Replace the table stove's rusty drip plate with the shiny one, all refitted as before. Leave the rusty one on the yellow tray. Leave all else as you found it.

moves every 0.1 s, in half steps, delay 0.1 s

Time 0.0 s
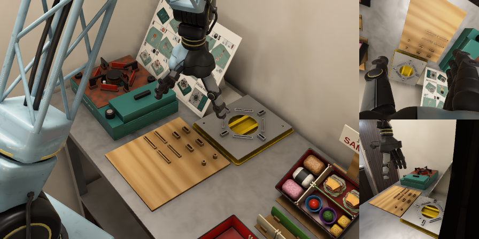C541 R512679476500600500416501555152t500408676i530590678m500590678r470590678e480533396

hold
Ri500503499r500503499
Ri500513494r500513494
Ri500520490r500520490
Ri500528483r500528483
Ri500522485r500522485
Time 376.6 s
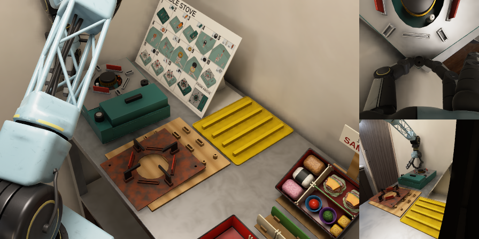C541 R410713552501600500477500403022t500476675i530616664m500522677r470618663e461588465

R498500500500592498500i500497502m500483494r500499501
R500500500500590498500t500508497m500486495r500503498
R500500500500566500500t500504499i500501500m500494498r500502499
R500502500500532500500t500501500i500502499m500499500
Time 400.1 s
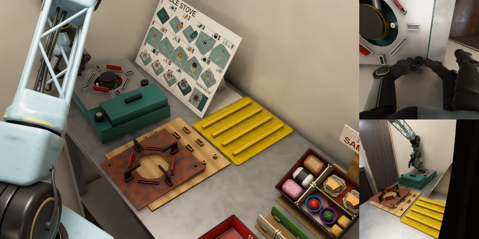C541 R410712551501600499416500445025t500475675i530595677m500523678r470598675e452582463

Ri500502499r500502499
Ri500516491m500502500r500514492
R500492502i500519489r500519489
R499480504500498500500t500499501i500519488m500502500r500518488
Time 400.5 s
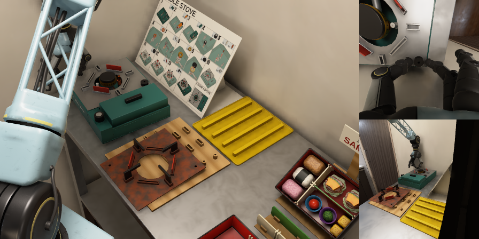C541 R410712551501600499416500445031t500472675i530599675m500526678r470602673e452582463

R500470502i500515489r500513490
R500464500i500513490m500499500r500508493
R505458495t500503500m500496500
R512456485t500505500
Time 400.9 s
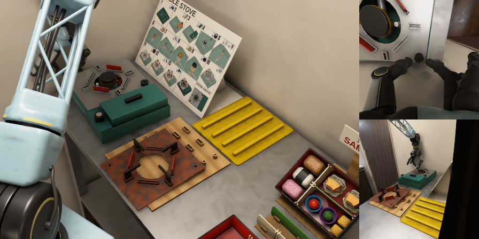C541 R410707552501600499417500445033t500471676i530621660m500527678r470619662e452579462

R529468464t500505500m500496500
R548484440500498500500t500501500m500499500
R563494426t500503499i500498501m500495499r500501499
R567498420500496502500t500501500i500499500m500500501r500502498
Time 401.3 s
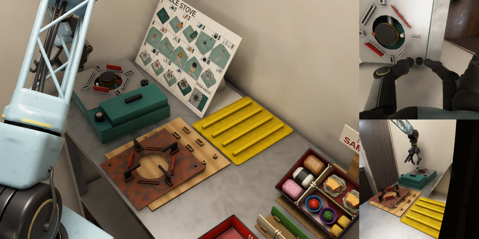C541 R416700544501600500417500444025t500475676i530625656m500523678r470623659e457570455

R565500420m500499500
R565500420498498500500t500505499i500499501m500494498r500501499
R565498422498498500500t500501500i500501500m500499500r500503497
R567498422t500503499i500499501m500495499r500502498
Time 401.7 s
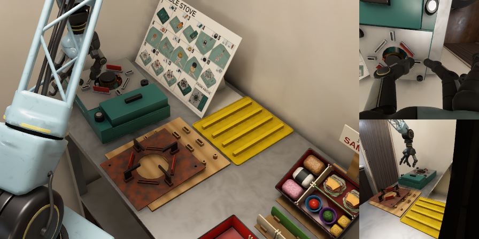C541 R432700524500600500418500442018t500478675i530624657m500519677r470622660e468557440

R567500420498498500500t500499501i500501499m500502501r500504496
R565500420498496500500
R565500422
R565498422498498502500r500503497
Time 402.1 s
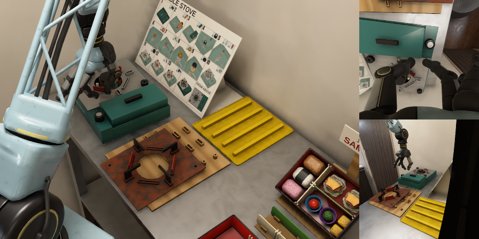C541 R444700509500600500420500441018t500478676i530624657m500519677r470621660e473551431

R565500420
R565500420498498500500
R565502422498496500500r500503497
R565508424
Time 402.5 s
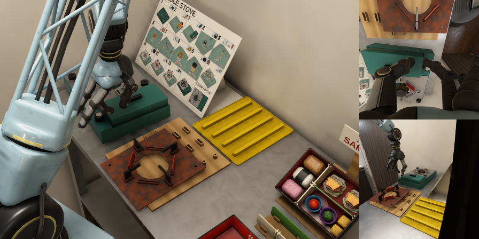C541 R458700492500600500421499439020t500477676i530625657m500520678r470620661e480544418

R553532439
R534558456r500503497
R517562478
R507548495r500503497
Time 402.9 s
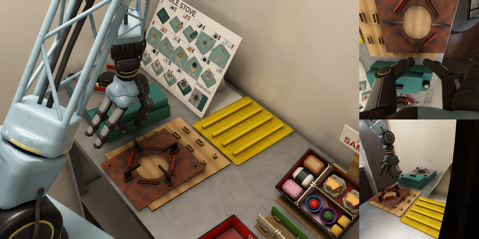C541 R469707478499600499421499438020t500477676i530625657m500520678r470619662e485544413

R500526498r500506494
hold
hold
hold
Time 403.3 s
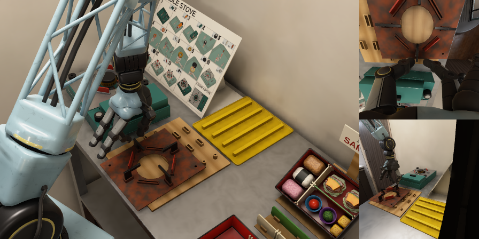C541 R470714477499600498421498438020t500477676i530625657m500520678r470618663e486547417

R504522503
R507540505502500500500
R507540505
R504528503
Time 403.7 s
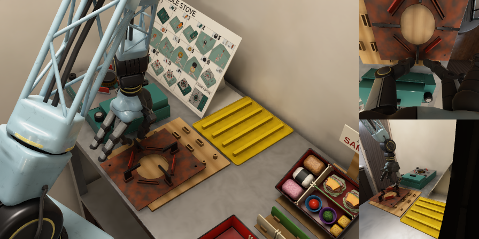C541 R471718478499600499421499438020t500477676i530625657m500520678r470619662e487550421

hold
R500504500
hold
Rt500502500m500499501
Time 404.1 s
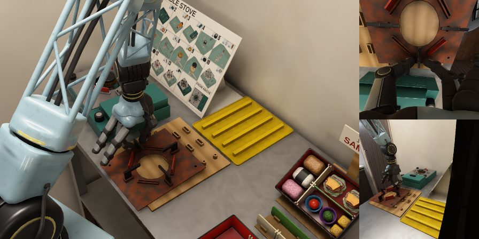C541 R471722478499600499421499438020t500477676i530625657m500520678r470619662e487552423

Rt500506500m500496501
Rm500495500
Rt500505500m500494500
Rt500506500m500494500
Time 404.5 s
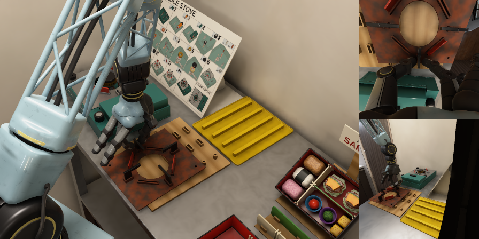C541 R471722478499600499421499438010t500482676i530625657m500516678r470619662e487552423

Rt500505500m500494500
Rt500505500m500494500
Rt500501499m500497499
Rt500505498i500497503m500491496r500504496
Rt500509496i500493506m500485493r500501500
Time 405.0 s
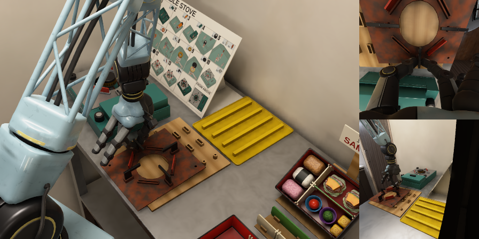C541 R471722478499600499421499438003t500485676i530625657m500512679r470619662e487552423

R500498500t500512494i500493506m500482491r500496503
R500492500i500492506m500483492r500494505
R500484498t500512495i500492506m500482492r500492506
R500478498i500492506r500492505
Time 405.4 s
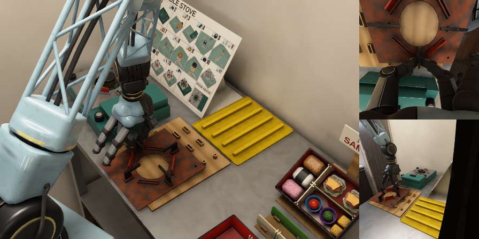C541 R471721478499600499421499438000t500487675i530618663m500510678r470615665e487552423

R500476498i500492505r500494504
R500476498i500492505r500495503
R498478498i500492505r500493504
R498486500i500492505r500495503
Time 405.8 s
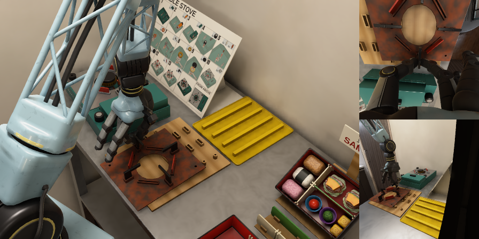C541 R471716477499600499421499438000t500487675i530607670m500510678r470607670e487549419

Ri500492504r500495502
hold
Ri500496502r500497502
R500494498i500496501r500495502
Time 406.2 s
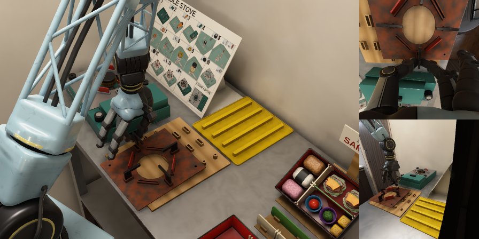C541 R471715478499600499421499438000t500487675i530598675m500510678r470600674e487548418

R500474500
R500450502r500498501
R494424511r500498501
R488414527
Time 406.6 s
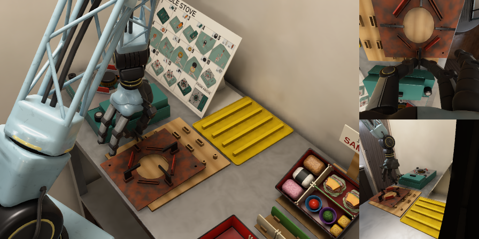C541 R471709478499600499421499438000t500487675i530594676m500510678r470596676e486545414

R474436557501500504500
R460468585505502507500
R454492601505504509500
R452498602503504508500
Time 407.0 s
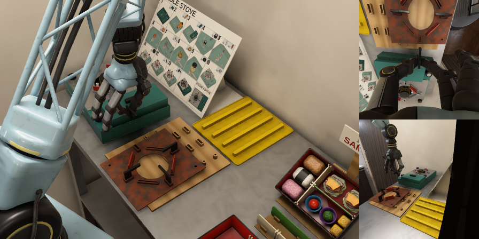C541 R465695492496600502421498439000t500487675i530594676m500510678r470594677e485544414

R452500600505502507500
R452500600505502507500
R452500600507502507500
R454500601507504507500
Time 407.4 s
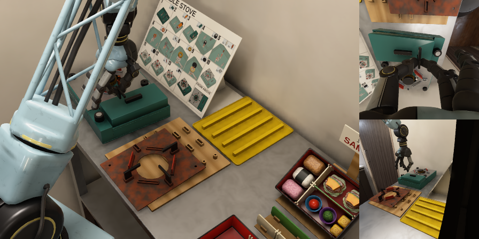C541 R455695511492600504420496441000t500487675i530594676m500510678r470594677e485551424

R454500601507504507500
R454500601505502507500
R454500599505502507500
R452500598507502507500
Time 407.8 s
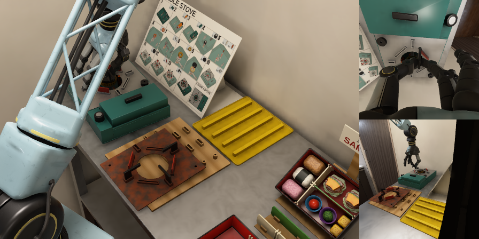C541 R444695536486599507419493442000t500487675i530594676m500510678r470594677e482565441

R452500600507504507500
R455504597505504507500
R463516578505502505500
R474528555506502503500
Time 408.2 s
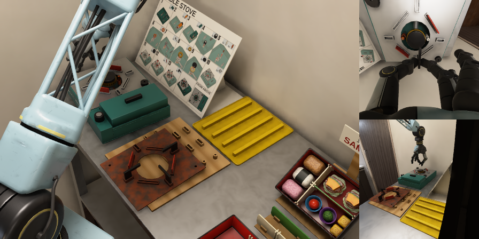C541 R434696558481598510418490444000t500487675i530594676m500510678r470594677e477578453

R488530529
R499526508
R500516498
hold
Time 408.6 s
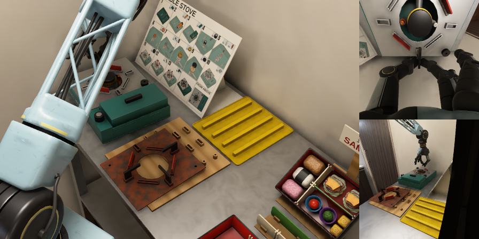C541 R432702563481597512417491444000t500487675i530594676m500510678r470594677e476582456

R500498500502500500500
hold
R502500498
R500504498500500502500
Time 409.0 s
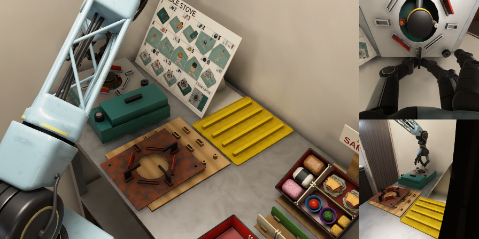C541 R432702563481597513417491444000t500487675i530594676m500510678r470594677e476582456

R500508498
R502510500500500502500
R502510500
R502512500
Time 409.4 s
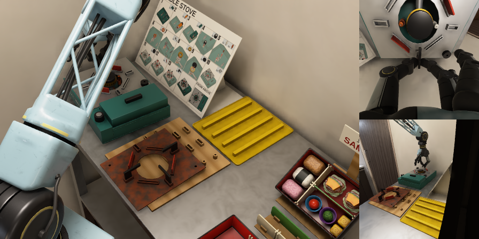C541 R432704563479597513418490444000t500487675i530594676m500510678r470594677e477584457

R500512498
R501508496
R503504494
R503502496494500497500
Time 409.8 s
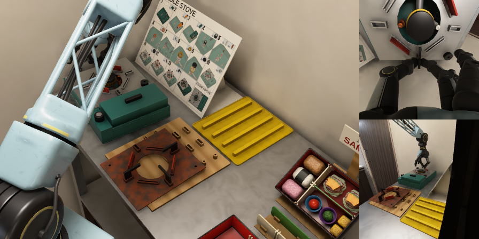C541 R432706563479597513418490444000t500487675i530594676m500510678r470594677e477584457

R497502504485500492500
R492504511478500485500
R493506509478500485500
R495508507482500487500
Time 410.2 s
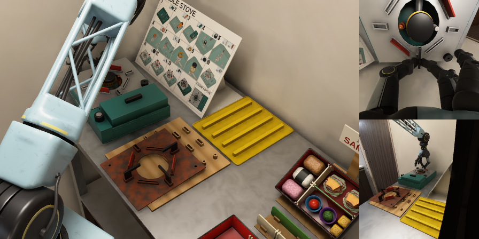C541 R432707563485599504417489445000t500487675i530594676m500510678r470594677e472588461

R497506506485500490500
hold
hold
R502498498
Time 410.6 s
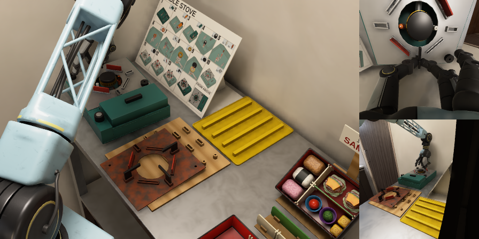C541 R431709564491599493416489447000t500487675i530594676m500510678r470594677e464594466

hold
Rt500507497m500489495
Rt500501499m500498499
Rt500499500m500501500
